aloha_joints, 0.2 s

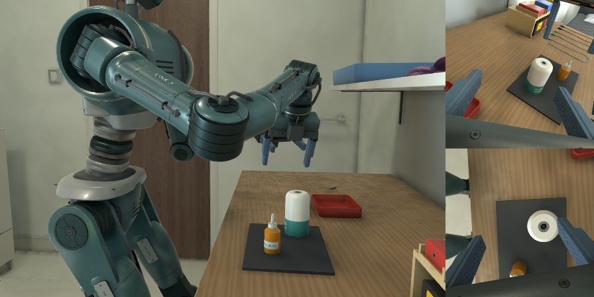R joints 61 30 -60 104 83 -92 147, 416 -42 972, -12 36 -93, 98 17 -6, 90. L joints -1 30 2 119 -95 65 -49, 428 153 977, 43 -84 -34, -89 -45 0, 90. Torso joints 429. Base. Camera 376 -945 1129, -12 98 -14, 99 12 0
[-0.017, 0.526, 0.029, 2.083, -1.665, 1.137, -0.852, 0.82, 1.057, 0.516, -1.052, 1.813, 1.445, -1.608, 2.573, 0.82, 0.429, 0.000, 0.000, 0.000]

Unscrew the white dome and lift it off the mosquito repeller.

[0.010, 0.455, -0.102, 1.976, -1.703, 1.115, -0.969, 0.82, 1.108, 0.441, -1.149, 1.754, 1.338, -1.670, 2.601, 0.82, 0.429, 0.000, 0.000, 0.000]
